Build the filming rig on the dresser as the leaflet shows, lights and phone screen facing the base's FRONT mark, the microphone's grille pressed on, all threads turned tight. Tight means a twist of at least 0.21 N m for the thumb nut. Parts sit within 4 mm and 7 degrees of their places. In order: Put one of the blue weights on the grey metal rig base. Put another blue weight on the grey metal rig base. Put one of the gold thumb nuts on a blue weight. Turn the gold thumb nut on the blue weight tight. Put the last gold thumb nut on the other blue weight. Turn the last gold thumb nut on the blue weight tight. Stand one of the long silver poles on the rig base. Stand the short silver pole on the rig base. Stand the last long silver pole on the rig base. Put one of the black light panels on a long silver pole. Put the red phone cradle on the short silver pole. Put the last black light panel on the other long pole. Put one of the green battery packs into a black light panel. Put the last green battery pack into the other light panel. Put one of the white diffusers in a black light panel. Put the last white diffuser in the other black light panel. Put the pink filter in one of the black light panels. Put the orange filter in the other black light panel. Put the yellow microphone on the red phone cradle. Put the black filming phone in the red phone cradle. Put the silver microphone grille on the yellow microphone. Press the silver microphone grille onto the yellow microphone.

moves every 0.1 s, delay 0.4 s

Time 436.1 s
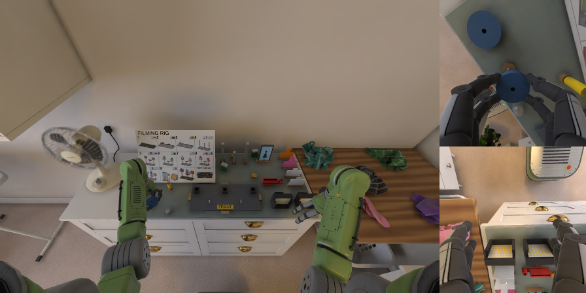C544 R597668321500600500400500500126t518426647i518574647m482574647r482426647e559623256 L423689349500600500550500586036t519527646i518475646m482475646r482524645e443631275

L557494499
L557494500t499487496i501518494m501518494r501483494
L557495500
L557496501
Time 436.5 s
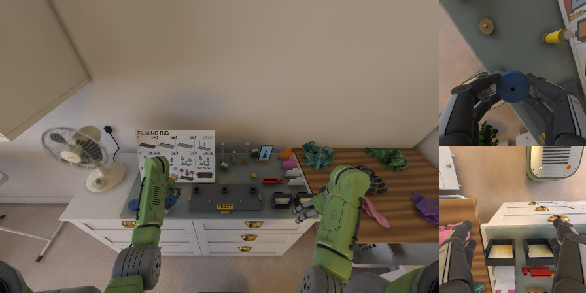C544 R597668321500600500400500500126t518426647i518574647m482574647r482426647e559623256 L451686349499600500550500586037t519527646i518475646m482474646r482525645e450632272

L557496502
L557496502
L557497502
L556497503
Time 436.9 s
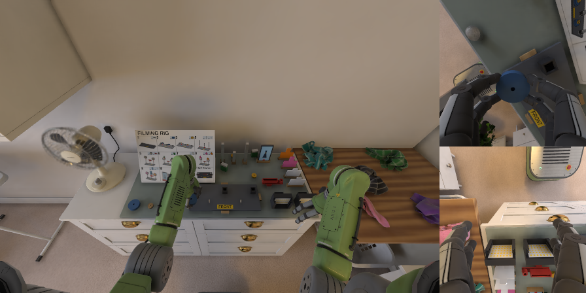C544 R597668321500600500400500500126t518426647i518574647m482574647r482426647e559623256 L473685349499600500550500586037t519527646i518475646m482474646r482524645e458631274

L556498503
L557499504
L555501504
L547504504
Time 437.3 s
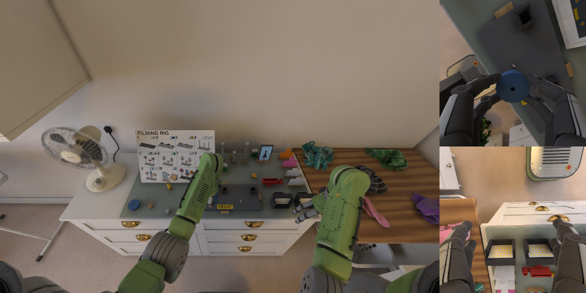C544 R597668321500600500400500500126t518426647i518574647m482574647r482426647e558623256 L498684351499600500550501586037t519527646i518475646m482474646r482524645e468629280

L536507504
L520511502i501518494m501518494r501483495
L506513500
L499509500
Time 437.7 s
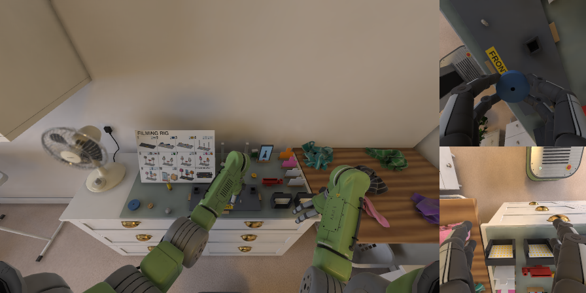C544 R596668321500600500400500500126t518426647i518574647m482574647r482426647e558623256 L522685352499600499550501586037t519527646i518475646m482474646r482524645e481623287

hold
Li501518494m501518494r501483495
Li501518494m501518494r501483495
Li501518494m501518494r501483495
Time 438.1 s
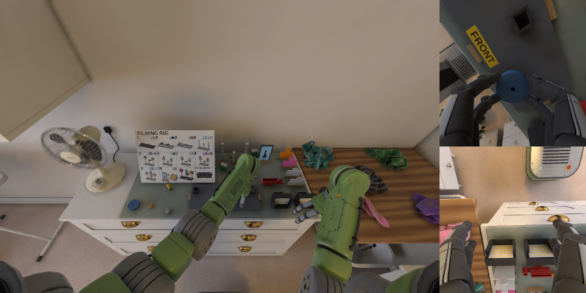C544 R596668321500600500400500500126t518426647i518574647m482574647r482426647e558623255 L528691353500600500550501586037t519527646i518475646m482474646r482525646e484622289

Li501518494m501518494r501483495
L498498499i501518494m501518494r501483495
Li502518494m502518494r502483495
L498498499i502518494m502518494r502483495
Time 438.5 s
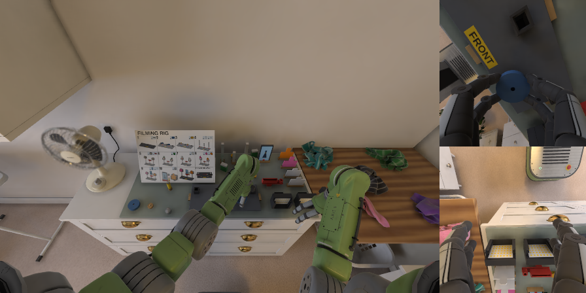C544 R596668321500600500400500500126t518426647i518574647m482574647r482426647e558623256 L528691353500600500550500586037t519527646i518475646m482474646r482525646e484622290

Li502518494m502518494r502483495
Li502518494m502518494r502484495
Li502518494m502518494r502484495
L499501499i502518494m502518494r502483495
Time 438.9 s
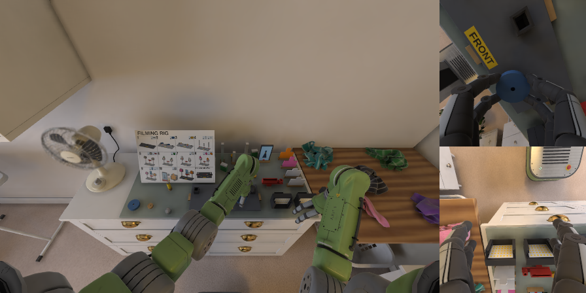C544 R596668321500600500400500500126t518426647i518574647m482574647r482426647e558623256 L527690353500600500550500586037t519527646i518475646m482474646r482525646e484622289

L499504498i502518494m502518494r502483495
L499507498i502518494m502518494r502483495
L499510499i502518494m502518494r502483495
L499512499i502518494m502518494r502483495
L499514499i502518494m502518494r502484495
L499512499i502518494m502518494r502484495
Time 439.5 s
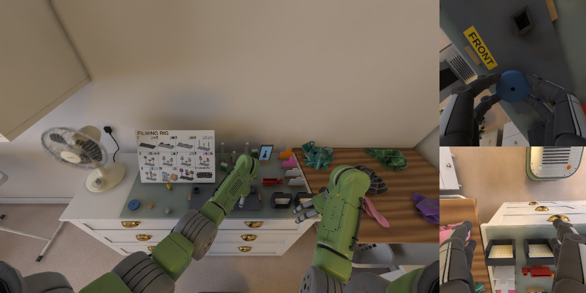C544 R596668321500600500400500500126t518426647i518574647m482574647r482426647e558623256 L527692353500600500550500586037t519527646i518475646m482474646r482525646e484623289

Li502518494m502518494r502483495
Li502518494m502518494r502484495
Li502518494m502519494r502483495
Li502518494m502519494r502483495
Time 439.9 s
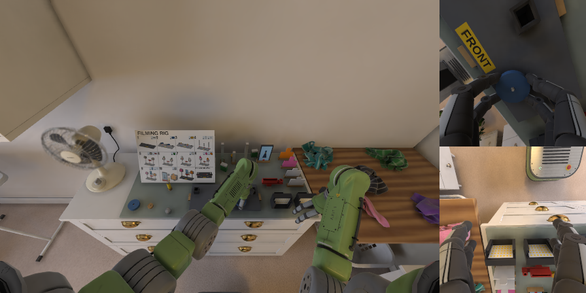C544 R596668321500600500400500500126t518426647i518574647m482574647r482426647e558623256 L527699353500600500550500586037t519527646i518474646m482474646r482524645e484623290

L499501498t499493499i501510498m501510498r501491498
Lt500499500i500501500m500500501r500499500
Lt500501500i500499500m500499500r500501500
Lt500501500i500498500m500498500r500501500
Lt500502500i500498500m500497500r500502500
Lt500502500i500497500m500497500r500502500
Lt499509500i500490500m500490500r500510500
Lt499510500i500488501m500488501r500512501
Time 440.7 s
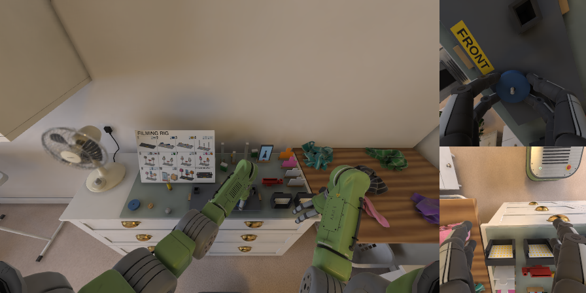C544 R596668321500600500400500500126t518426647i518574647m482574647r482426647e558623256 L528699354500600500550500586040t520529646i518473646m482473646r482527646e484623290

Lt499510500i500488501m500488501r500513501
Lt500501500i500491501m500490501r500510501
L498496498i500493500
L498486498r500505500
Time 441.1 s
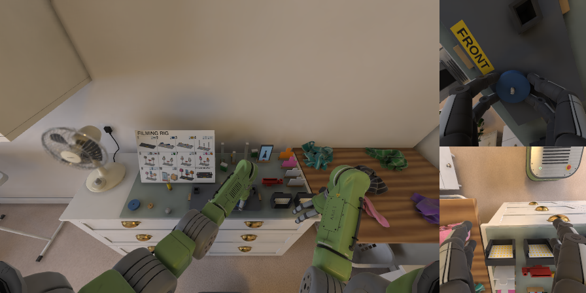C544 R596668321500600500400500500126t518426647i518574647m482574647r482426647e558623256 L528699354500600500550500586050t519534646i518469646m482469646r482531646e484623290

L498477499i500501500m500502500r500499500
L495475499500498500500t500499500i500504500m500505500r500496500
L485478498500494500500i500505500r500495500
L469481496500489500500
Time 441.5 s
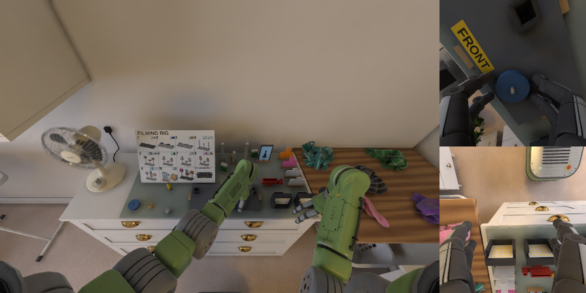C544 R596668321500600500400500500126t518426647i518574647m482574647r482426647e558623256 L527696353500600500550500586064t519538646i518458646m482458647r482542647e484623290

L454485495500484500500
L445488494500480500500
L442490494499477500500
L441492495499475501500
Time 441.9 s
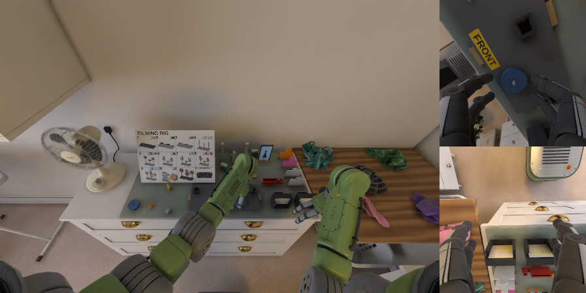C544 R596668321500600500400500500126t518426647i518574647m482574647r482426647e558623256 L523687353500600500545499589059t519537646i518462646m482462647r482538647e479625287

L440493496499474501500
L441495496499473501500
L441496497499471501500
L440497497500471501500
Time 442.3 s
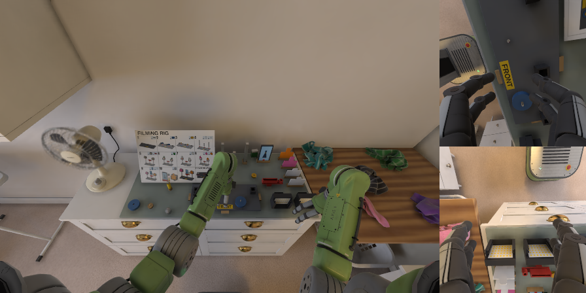C544 R597668321500600500400500500126t518426647i518574647m482574647r482426647e559623256 L500682351501600501515499599058t519537646i518463646m482462647r482537647e467630280

L439497497500471501500
L440498497499470501500
L440499498499470501500
L440500498500470500500
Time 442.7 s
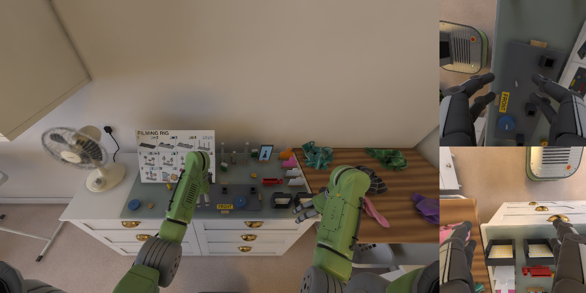C544 R597668321500600500400500500126t518426647i518574647m482574647r482426647e558623256 L474680350501600500474500596058t519537646i518463646m482462647r482537647e457633275

L440499499500471501500
L441500499500471501500
L441501499500472501500
L441502500500474501500
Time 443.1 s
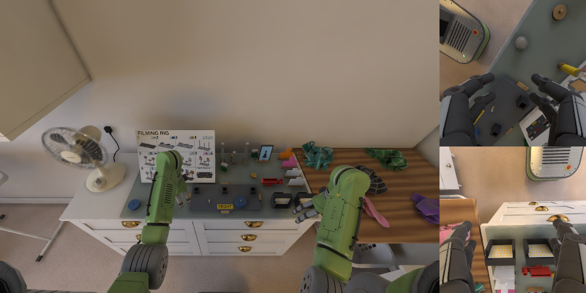C544 R597668321500600500400500500126t518426647i518574647m482574647r482426647e559623256 L449679349501600500434500575058t519537646i518463646m482462647r482537647e449634274

L442504500500476501500
L442506500500477501500
L447508501500480501500
L455510502500483501500
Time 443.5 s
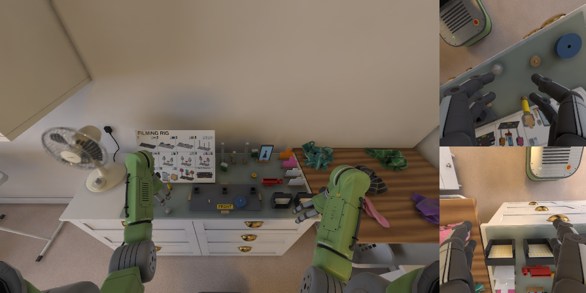C544 R597668321500600500400500500126t518426647i518574647m482574647r482426647e559623256 L423680349501600500409500541058t519537646i518463646m482462647r482537647e441633277

L469513501501488501500
L486516500501494501500
L497513499
L501505499
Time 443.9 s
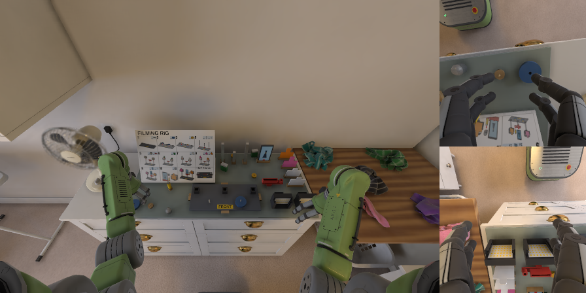C544 R597668321500600500400500500126t518426647i518574647m482574647r482426647e559623256 L399683350501600500400501509058t519537646i518463646m482462647r482537647e431631282

hold
hold
hold
hold
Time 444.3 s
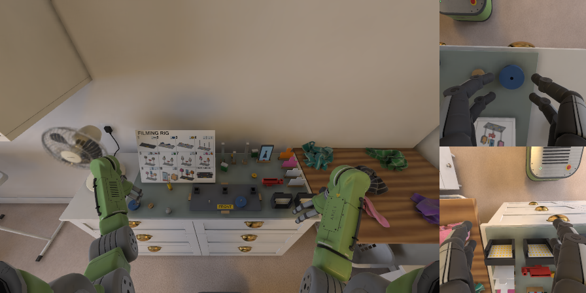C544 R597668321500600500400500500126t518426647i518574647m482574647r482426647e559623256 L392689350500600500400500500058t519537646i518463646m482462647r482537647e429632282

hold
L501500499
hold
L501499499
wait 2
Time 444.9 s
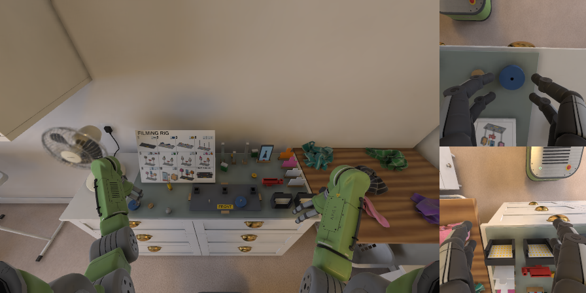C544 R597668321500600500400500500126t518426647i518574647m482574647r482426647e559623256 L393689350500600500400500501058t519537646i518463646m482462647r482537647e429632282

L501510500
L501521500500499499500
L500524499
L499520500500500500500t500498500i500503500m500503500r500497500
L500511499t500492500i500508500m500508500r500492500
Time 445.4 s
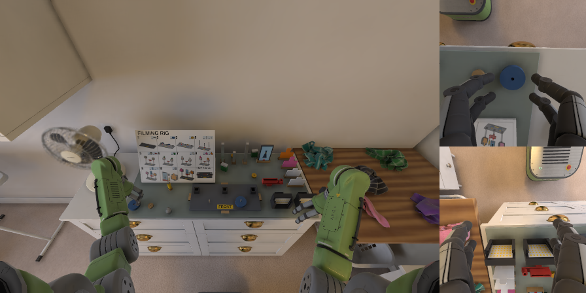C544 R597668321500600500400500500126t518426647i518574647m482574647r482426647e559623256 L393691351500600500400500501058t519537646i518463646m482462647r482537647e429633282

Lt500498500i500501500m500502500r500498500
Lt500493499i500510498m500511498r500489498
L501499499t500498500i500502500m500502500r500498500
Lt500496500i500504500m500505500r500495500
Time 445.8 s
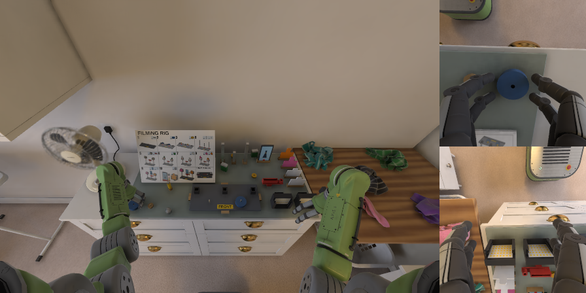C544 R597668321500600500400500500126t518426647i518574647m482574647r482426647e559623256 L393700351501600499400501500053t519534646i518465646m482465647r482535647e429634283

Lt500496501i500503501m500502501r500497501
Lt500492498i500512497m500513497r500487497
Lt500484495i500524493m500525492r500476492
Lt500480493i500530489m500530488r500471488
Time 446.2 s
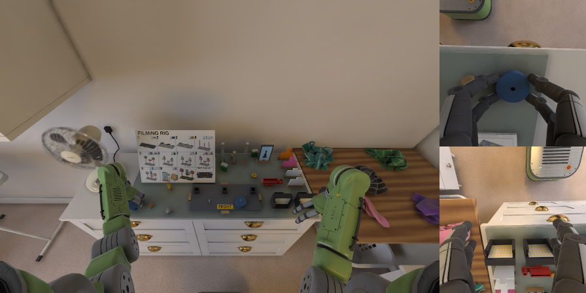C544 R597668321500600500400500500126t518426647i518574647m482574647r482426647e559623256 L393700351500600500400500500043t519530646i518471646m482471646r482529646e429634283

L500497499t500483494i500525491m500526490r500474490
L500488499t499485495i500522493m500522492r500477492
L501477498t499487496i500519494m500520493r500479493
L512473494t499488496i500518494m500518494r500481494
L526475488t500489497i500517495m500517495r500482495
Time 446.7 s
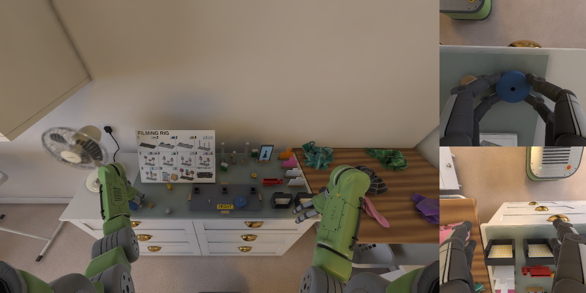C544 R597668321500600500400500500126t518426647i518574647m482574647r482426647e559623256 L393700350500600500400500500036t519526646i518474646m482475646r482526646e429634283

L540479482i500516495r500483495
L550485478500500500500m500516495
L555490476
L555492476t499489497
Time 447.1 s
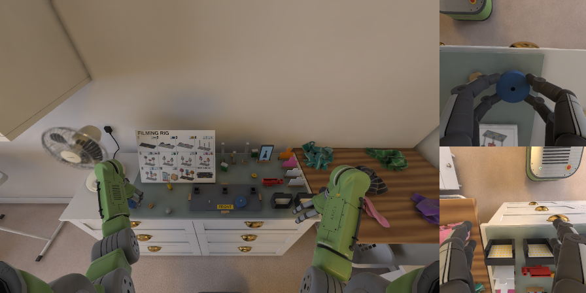C544 R597668321500600500400500500126t518426647i518574647m482574647r482426647e559623255 L398690348500600500400500500037t519527646i518474646m482475646r482526646e433635279

L555494476
L556496476
L555496476
L555496475e512501474
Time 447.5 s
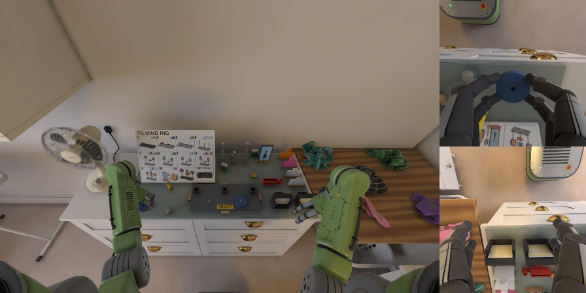C544 R597668321500600500400500500126t518426647i518574647m482574647r482426647e559623256 L417685340500600501400500500037t519527646i518474646m482475646r482526646e443639266

L555497475e509500476
L555496475e506501479
L555496475e504502483
L555496475e502501487
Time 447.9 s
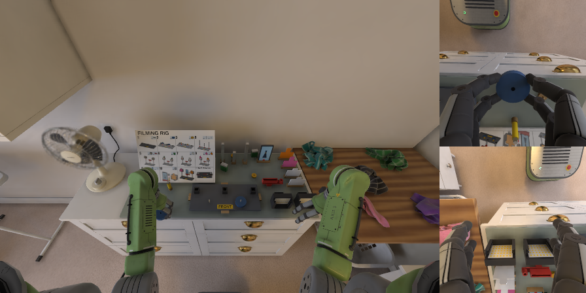C544 R597668321500600500400500500126t518426647i518574647m482574647r482426647e559623256 L441683330499600501400499500037t518527646i518474646m482475646r482526646e450641254

L554496476e501501492
L552495477e501500496
L542496480e501498499
L530496485i500515496m500515495r500484495
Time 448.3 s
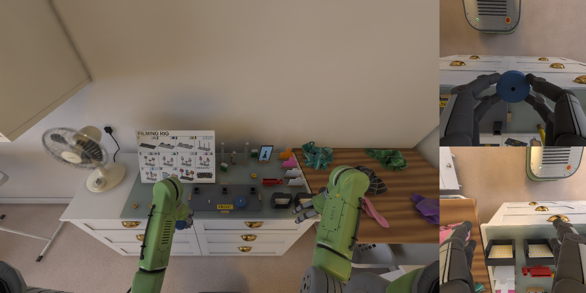C544 R597669321500600500400500500126t518426647i518574647m482574647r482426647e559623256 L465682319499600500400499500037t518527646i518474646m482475646r482526646e452642246

L515498492
hold
L500499499
hold
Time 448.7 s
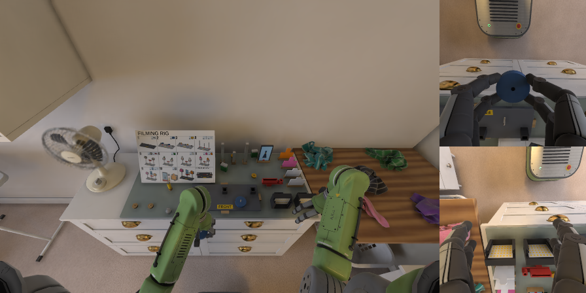C544 R596669321500600500400500500126t518426647i518574647m482574647r482426647e558623256 L485681310499600500400499500037t518527646i518474646m482475646r482526646e453642245

B501500500
B507500500
B517500500
B529500500
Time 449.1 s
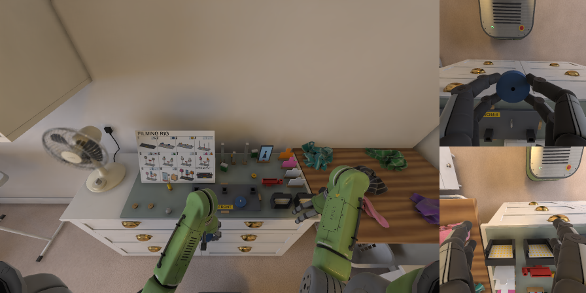C544 R597669321500600500400500500126t518426647i518574647m482574647r482426647e559623256 L488680309500600500400500500037t518527646i518474646m482474646r482526646e453642245

B539500500
B546500500
B550500500
B551500501
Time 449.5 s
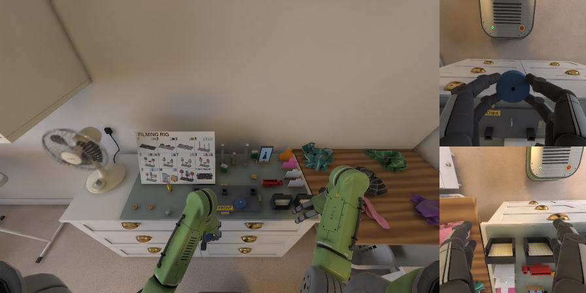C544 R597669322500600501400500500126t518426647i518574647m482574647r482426647e558623261 L488680311500600501400500500037t518527646i518474646m482474646r482526646e453642250

B549500501
B544500500
B535500500
B525500500
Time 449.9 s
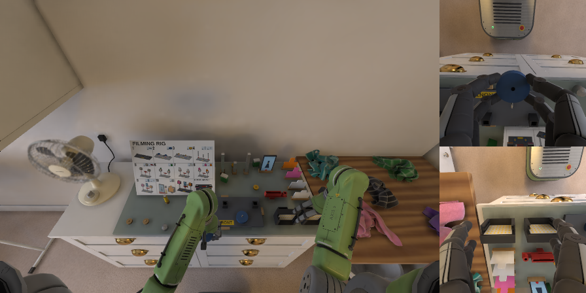C544 R597669321500600500400500500126t518426647i518574647m482574647r482426647e558623258 L488681309500600500400500500037t518527646i518474646m482474646r482526646e453642247

L499498496501500500500 B513500500
hold
hold
hold
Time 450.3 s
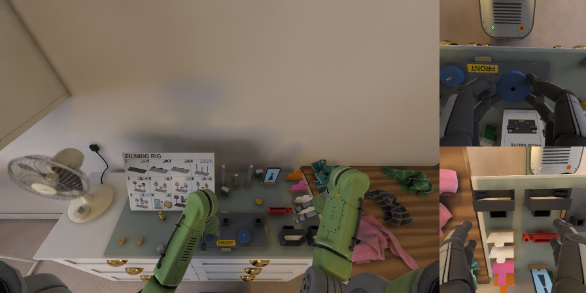C545 R597669320500600500400500500126t518426647i518574647m482574647r482426647e558623254 L488681308500600499400500500037t518527646i518474646m482474646r482526646e453642242

L500499501
hold
hold
hold
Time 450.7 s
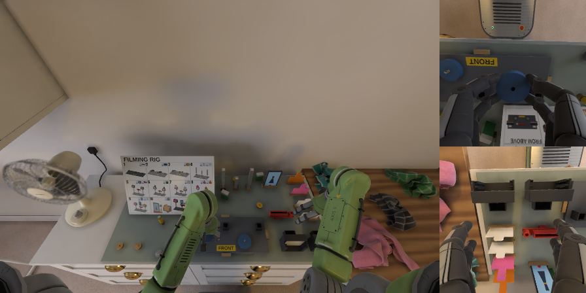C544 R597669321500600501400500500126t518426647i518574647m482574647r482426647e558623256 L487680309500600500400500500037t518527646i518474646m482474646r482526646e452642245

hold
hold
hold
L500510498
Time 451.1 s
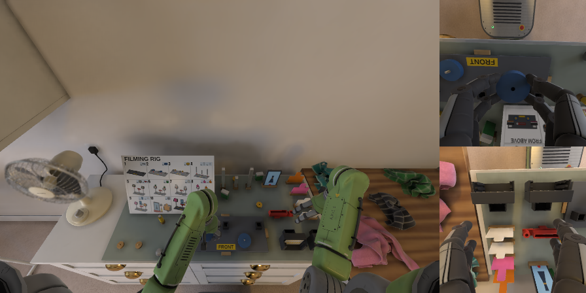C544 R596669321500600500400500500126t518426647i518574647m482574647r482426647e558623256 L488681309500600500400500500037t518527646i518474646m482474646r482526646e453642244

L501521497
L501523497
L500519498
L499510498
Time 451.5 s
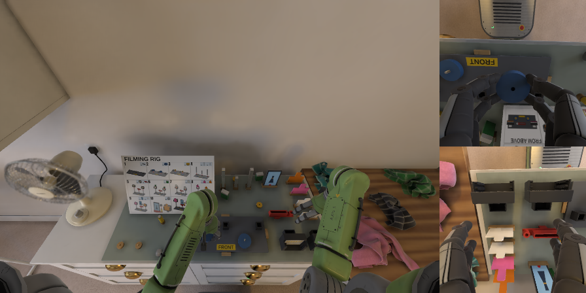C544 R597669321500600500400500500126t518426647i518574647m482574647r482426647e559623256 L488681310500600500400500500037t518527646i518474646m482474646r482526646e453643245

L499502498
hold
hold
hold
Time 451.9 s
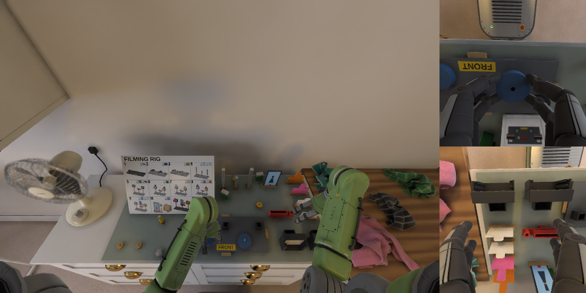C544 R597669321500600500400500500126t518426647i518574647m482574647r482426647e558623256 L488691308500600500400500500037t518527646i518474646m482474646r482526646e452646242

hold
L499499499
hold
hold
hold
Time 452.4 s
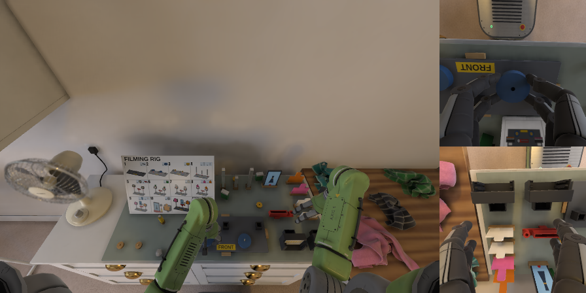C544 R597669321500600500400500500126t518426647i518574647m482574647r482426647e558623256 L488691308500600500400500500037t518527646i518474646m482474646r482526646e452646243

L499503500500501500500
L499508501
L499510501
L500511500
L500514499
L500515499
